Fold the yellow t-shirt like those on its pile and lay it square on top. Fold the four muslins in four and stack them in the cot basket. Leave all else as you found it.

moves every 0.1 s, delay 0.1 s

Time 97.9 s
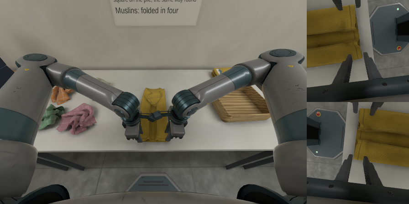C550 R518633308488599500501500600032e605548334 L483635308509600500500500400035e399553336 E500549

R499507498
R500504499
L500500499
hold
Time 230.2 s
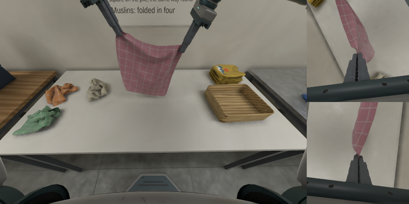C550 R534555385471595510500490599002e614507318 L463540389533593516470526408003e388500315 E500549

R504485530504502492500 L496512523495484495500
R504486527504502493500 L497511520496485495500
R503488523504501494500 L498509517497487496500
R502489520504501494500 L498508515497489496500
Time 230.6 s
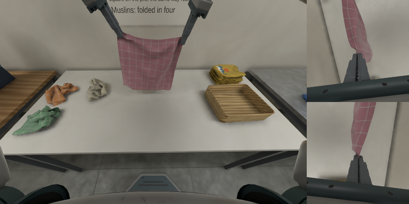C550 R535550395480597514501486599002e604503321 L461544397536592516490521403003e390503318 E500549

R501491516503501495500 L499506512497491497500
R500493513 L499505510498493498500
R501495508502501498500 L499503506499495499500
R501497505 L500501504499497499500
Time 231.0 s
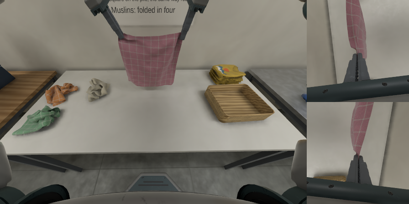C550 R536547401485597517501483599002e597501323 L461547402537591517501518402003e391505320 E500549

hold
L501499499
hold
hold
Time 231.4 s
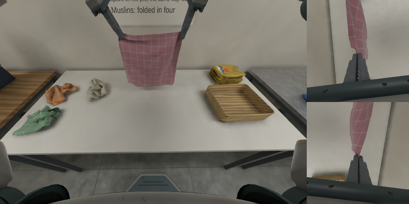C550 R536547402486597518502482598002e596501324 L461547403538591517503517401003e392506320 E500549

hold
hold
hold
R501498498 L501499499
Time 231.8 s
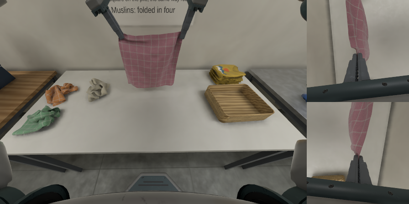C550 R536547402486597518502482598002e596501324 L461547403538591517503517401003e392506320 E500549

L502498498
hold
R501499499
hold
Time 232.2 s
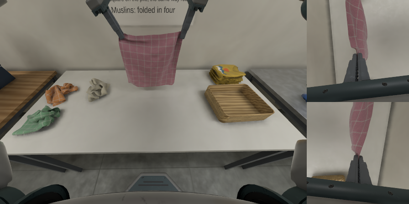C550 R536547402486597518502482598002e596501324 L461547402538591517503517401003e392506320 E500549

hold
hold
hold
hold
hold
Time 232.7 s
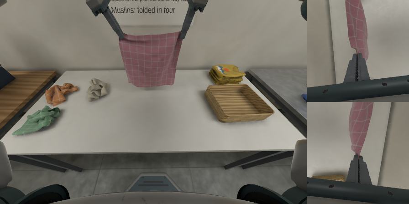C550 R536547402486597518502482598002e596501324 L461547402538591517503517401003e392506320 E500549

hold
hold
R501499501 L500500501
R501499504 L500500505501499501500
R501500510501500500500 L500500511502499501500
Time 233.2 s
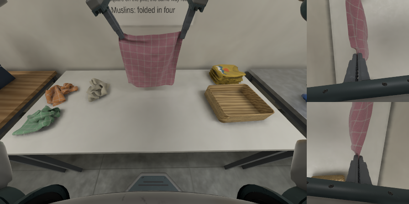C550 R536547403486597518502482598002e596501324 L461547403538591517503517401003e392506321 E500549

R502502515503500500500e488503506 L500501516503499502500e514500509
R502504521504500499500 L499504521503499502500e517502510
R503507524505501499500 L499506524504499503500
R503510524506501500500 L499510524505499504500
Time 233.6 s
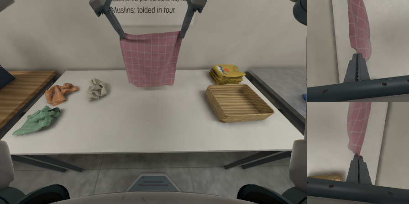C550 R537548409486597520502480598002e593501325 L461548409536591520504520402003e395506322 E500549

R503516521507501500500 L499516521506499504500
R502524513 L499524513506499503500
R501531504504500500500 L500531504504499502500
R500535495 L499534495e489513501
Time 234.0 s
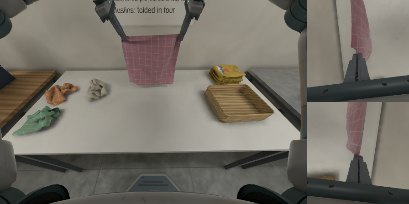C550 R537553415487596526502474597002e592504327 L461553415532592525504525403003e398508325 E500549

R500534487500500500500 L500534487e486511498
R500531476 L500531476499500500500
R500527467498500500500 L500527466498500500500
R500524461498499501500 L500525461497500500500
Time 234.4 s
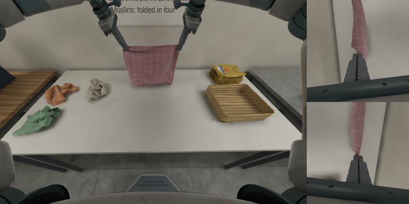C550 R537565412487595527502473596002e599509326 L461565412531591526504526404003e392512323 E500549

R500524460497499501500 L500524460
R501525461e520505492 L500525462498501500500e480506490
R500526463497500500500 L500525463498501500500e482505490
R500525464 L500525464e484505491
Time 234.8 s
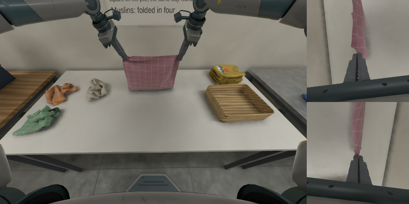C550 R537574400486596525502475597002e608510323 L461574400531592524504524403003e383514319 E500549

R500525464498500500500 L500525463498500500500e484507491
R500525464 L500525463498500500500e485508492
R500525464498500500500 L500525464e486508492
R500525463 L500525464498501500500e487508493
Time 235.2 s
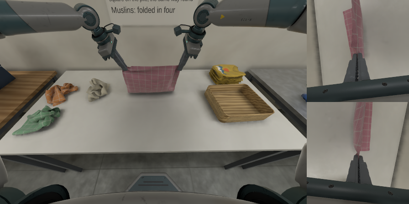C550 R537584386486596523502477597002e614511320 L460584386531593522504522403003e377515315 E500549

R500525463498500500500 L500524464498501500500
R500524463 L500524463498501500500
R500524463498500501500 L500524463498500500500
R500524463498500501500 L501524463498500500500
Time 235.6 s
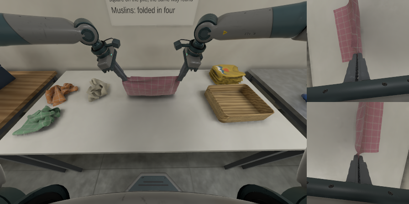C550 R537592375487597522502479598002e619513318 L460592376531593521503521402003e372518312 E500549

R500524463 L500524463498500500500e490508494
R500524463498499500500 L500524462e491507494
R500524463 L500524462498501500500e491507494
R500523462498499500500 L500523462e492509495
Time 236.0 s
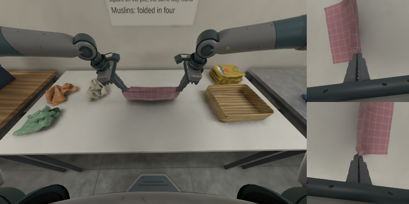C550 R537601363486597520502480598002e623516316 L460601363531593519503519402003e367520309 E500549

R500523462498500500500 L500524463498500500500e492510496
R500523463498500500500 L500523463498500500500e493510497
R500522463498500500500 L501522463e494510498
R500521465498500500500 L501521464498501500500e494510498
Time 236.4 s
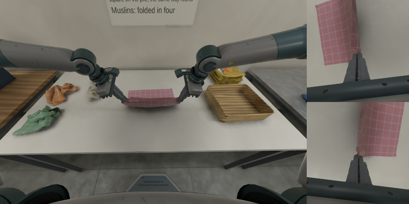C550 R537610349486597518502482598002e625519316 L460610349531594517503517402003e364523307 E500549

R500519467498500500500 L500519467498501500500
R500517470498500500500e499508503 L500517470
R500515474e500507503 L500515474498500500500
R500513477498500500500e499506503 L500513477498500500500
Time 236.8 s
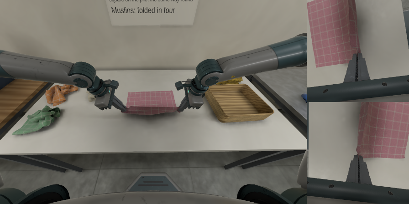C550 R537616340486598516502484599002e626522316 L460616340531594516502516401003e362527306 E500549

R500511480 L500511480
R500509483 L501509483
R500507486 L501506486
R500504490499500500500 L500504490
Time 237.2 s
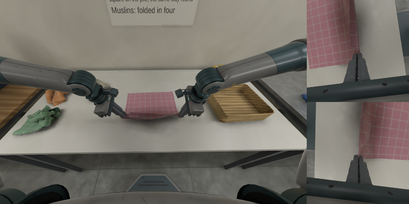C550 R537621332486598515502486599002e626524317 L460621332531594514502514401003e361529306 E500549

R500502494 L500502493
R500501496
hold
L500500499
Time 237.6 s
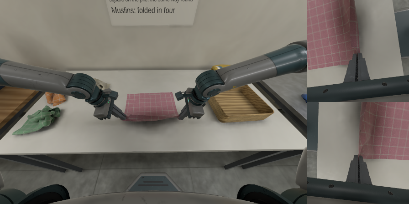C550 R537622330486598514502486599002e626525317 L460622330531594514502514401003e361530306 E500549

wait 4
L500499500
hold
hold
hold
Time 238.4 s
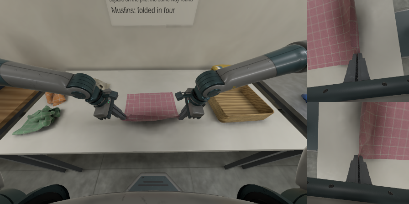C550 R537622330486598514501486599002e625526318 L460622330531594514502514401003e361530306 E500549

R500498501 L500498500
R500496503 L500496502499500501500
R500492506499499500500 L499493504
R499489510499499499500 L498490507498500502500
R499486514498499499500 L498486511497500502500
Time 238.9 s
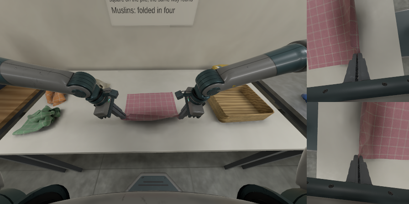C550 R537621331486598513501487599002e626525317 L460621331530594513502513401003e361529306 E500549

R498484519497499498500 L497483515496499503500
R498483524496499498500e489489504 L497483519496499504500
R497485528496499498500e487489506 L497485523496499505500
R497488531495499498500 L497488526495500503500
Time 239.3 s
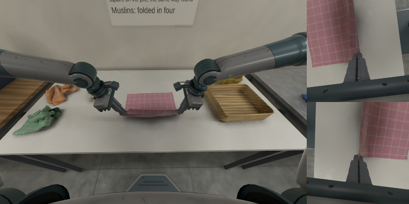C550 R536616337488599510500490600002e624522318 L459616336527596509502509400003e363525307 E500549

R498491532494499499500 L497491527494500502500e513495511
R498493534494499500500 L497493529493500500500e512499511
R498495535494499500500 L497495531493500500500e515500514
R498496535494498500500 L498496532493500500500
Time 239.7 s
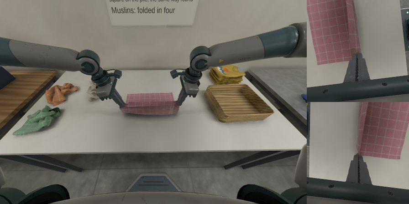C550 R535613347489599504499496600002e619520320 L458613344524597504502503400003e368523310 E500549

R498498535494498500500 L498498532494500500500
R498501534494499500500 L498501531494499500500
R499504533494499500500 L498504531494499500500
R499509532494499500500 L498509530494500501500
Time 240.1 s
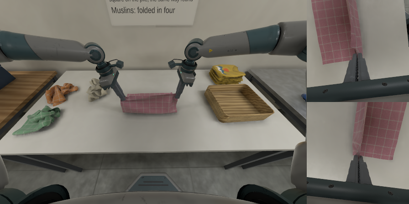C550 R535612361489599495496505600002e614523325 L457613357525597494502493400003e372525315 E500549

R499513532495499500500 L498512529494500501500
R499517531495499500500 L499516528494500500500e523515521
R500519531495499500500 L499519528494500500500
R500519530495499500500 L499520527495500500500
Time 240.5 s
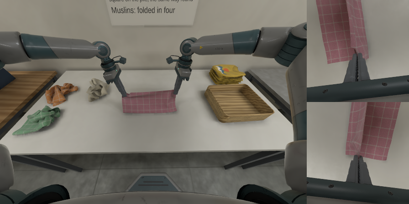C550 R534615371489599488495512599002e607529330 L457616366524596487502486401003e379529321 E500549

R500520529495499500500 L499520527495500500500
R500521528495499500500 L499520526496500500500
R499521527495500500500 L499521526496500500500
R499522525496500500500 L500522523496500501500
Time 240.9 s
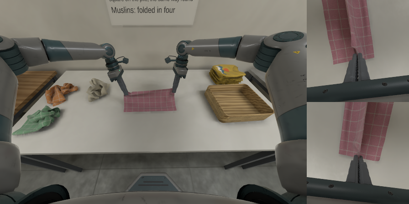C550 R534623383489597480494520598002e598537335 L456624377525595479502478402003e386536328 E500549

R500522522497500500500 L500523520496500501500
R500521516497500500500 L500521515e525520515
R500519512e474517508 L500519511498501500500e521516511
R500516507499500499500e480516506 L499516507e516513508
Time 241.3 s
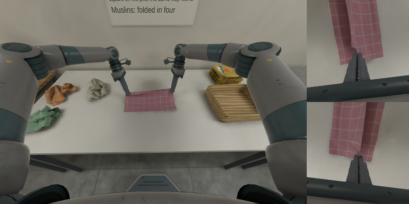C550 R534631391489596474494525597002e589546339 L456632384524594474502473404003e395544333 E500549

R501513505e484513503 L500514504e512514507
R501510502 L500510501500500500500
R501507501500500500500 L500506501
hold
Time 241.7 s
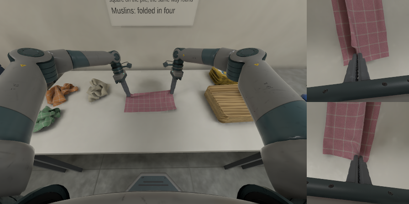C550 R534637393490596473494527596002e584550340 L456637387524593473501472404003e398548334 E500549

hold
L500499499
R500498499
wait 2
R501500499 L501500500
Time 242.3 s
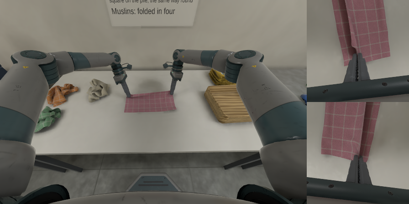C550 R534639394490596473494527596002e584552341 L456640387524593473501472404003e398550335 E500549

R501502499 L501501500
R501504500 L502503501
R501504500 L502503501
R501504500 L502503501
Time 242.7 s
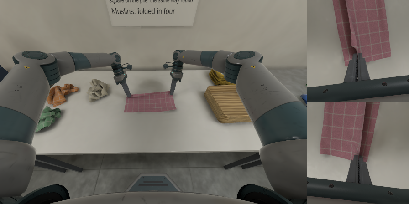C550 R534640394490596473494527596002e583553341 L456640388524593473501472404003e399550335 E500549

R502503500500500500506 L502502501499500500505
R501501500 L501501501
R501499501500500500509 L501500502500500500510
R500498502 L500499503
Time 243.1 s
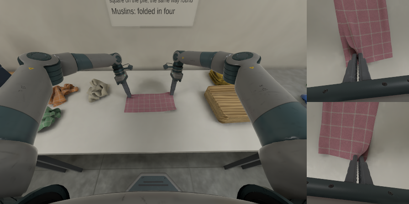C550 R534641394490596473494527596015e583554341 L456642388524593472501471404014e400552336 E500549

R500498503500500500509 L500498504501500500509
R500498504 L500497505
R500498505500500500504 L501497505500500500505
R500498504 L501497504
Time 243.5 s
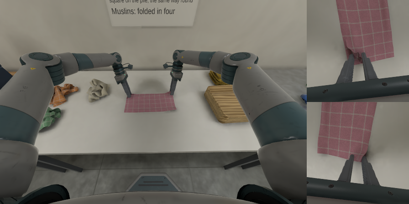C550 R534641396489596473494527596028e581554341 L456641390524593473501472404028e401552336 E500549

R501498503 L501498503
hold
hold
hold
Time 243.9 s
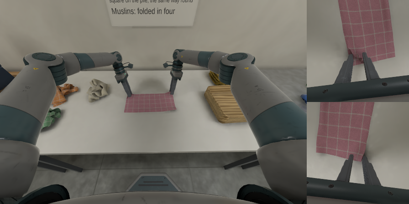C550 R534641397489596473494527596028e579555341 L457641391524593472501471404028e403553337 E500549

R500498499 L501500499502500502500
L502501499505500504500
R500498500501500500500 L503501498507500507500
R500497500 L503501498509500508500
R500497501501501499500 L504502498509500509500
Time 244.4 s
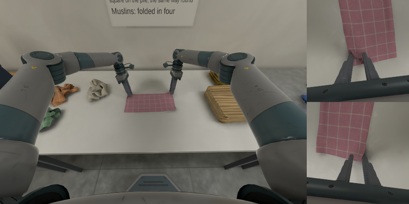C550 R534641398490596473494527596028e579555341 L457642391521595476502476403028e403551336 E500549

R501497501501501499500 L503503499510500509500e506485502
R500496503502502499500 L503503500511500510500
R501495505503502499500 L500503502512500510500
R501493506504503499500 L497501506511500509500
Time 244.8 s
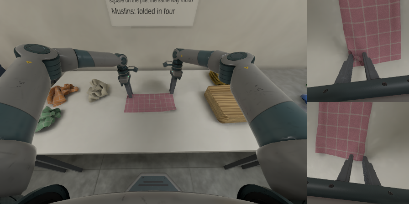C550 R534640399490596474495526597028e579554342 L458643391510599488504487401028e403545336 E500549

R501493506504503498500 L493501510508500506500
R500492505504503498500 L490500513505500504500
R500492504504503498500 L488500514503500502500
R499492502504503498500 L488499513
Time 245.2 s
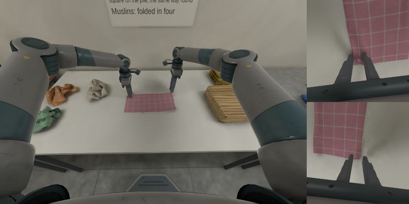C550 R534638401491597479499521598028e579552342 L456644395501600498505498400028e404541336 E500549

R500492500503503498500 L488499512
R500491499503503498500 L489499512
R500491499504503499500 L489499511
R500490499504503499500 L489499510
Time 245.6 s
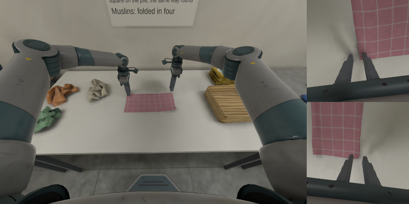C550 R534635402493598483503517598028e581549341 L452644400501600500505499400028e404543337 E500549

R499491499504503498500 L490498509
R498491498503503498500 L490495509
R498491499504503498500 L491491509e505499501
R498490499504503498500 L493487507
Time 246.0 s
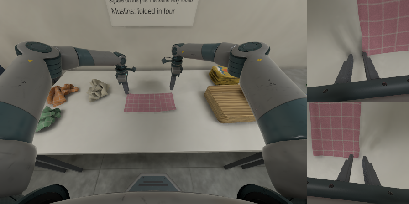C550 R534633402494599487506513599028e583545341 L449644403501600499505499400028e404544337 E500549

R498490499504503498500 L495484504
R498490498503503498500 L498483501
R497489498503503499500 L498484499
R497489499504503499500 L500484497
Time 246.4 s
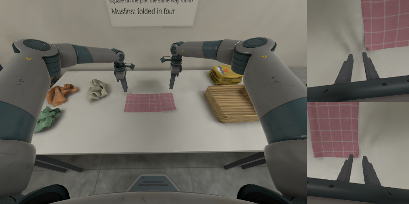C550 R533630402496600492511508599028e584542340 L446639405501600500505500400028e404542336 E500549

R497489499504503498500 L500484496
R496489499504503498500 L501482495
R496489498503503498500 L501483493
R496490498503503499500 L501484493
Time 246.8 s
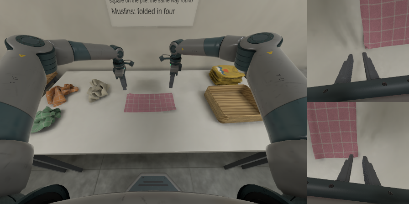C550 R532626402498600497514503599028e585538339 L446634405500600500505500400028e403539336 E500549

R497492499503502499500 L501487492
L501490495
R499497499 L501495496
hold
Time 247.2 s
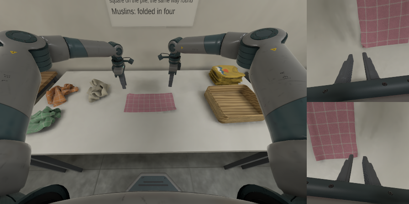C550 R531624402500600500517500599028e585535339 L447629403500600500505500400028e401536335 E500549

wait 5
R501499499
hold
hold
R498499499500505500500 L501497492501496500500
R495499498500510500500 L501495484501491500500
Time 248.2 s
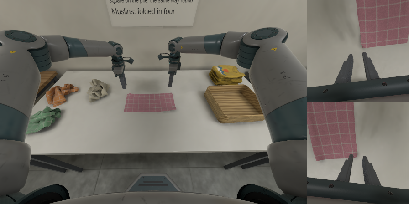C550 R530624402500600500517500599028e585535339 L447629402500600500505500400028e401536334 E500549

R491499498500515500500 L502492476500486500500
R489498498500519500500 L502491471500482500500
R488498498500521500500 L504491469500480500500
R487499498500522500500 L506493469500479500500
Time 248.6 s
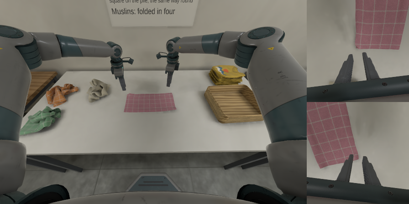C550 R528623402500600500535500594028e583535339 L447627395500600500522500402028e397532332 E500549

R487499498500522500500 L508493470499480500500
R487499498500522500500 L509494471499480500500e498488494
R487499498500522500500 L510494473499480500500
R486499497500522500500 L511495473499479500500
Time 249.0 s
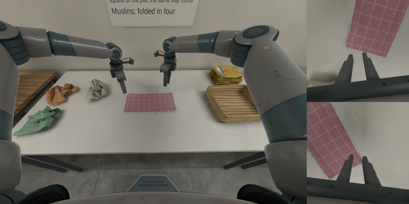C550 R523623402500600500558500581028e579534340 L450624385500600501545500411028e393526329 E500549

R485498498501522500500 L512496475499479500500
R485499498501521500500 L512497476500479500500
R485499497500521500500 L513498477500480500500
R485499497500521500504 L514498479500480500504
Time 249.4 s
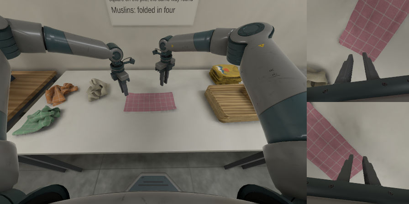C550 R518622402500600500575500566028e575533341 L453623378500600500563500423028e393521327 E500549

R484499497500520500500 L517498480500479499500
R483500496500517500504 L520500481500479499506e505504504
R482500495500515500500 L525500481501478499500e509504506
R482501494499514500504 L530501481501478499503
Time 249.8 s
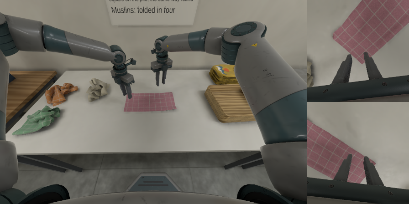C550 R512622401500600500590500544036e570532341 L460622370500600501582500443036e394519327 E500549

R481502493499514500500 L535502481501478500500
R481503493499515500504e479502501 L539503483501479499504
R481504493500515500500 L541504484501479499500
R481505494500515500504 L541505485501478499504
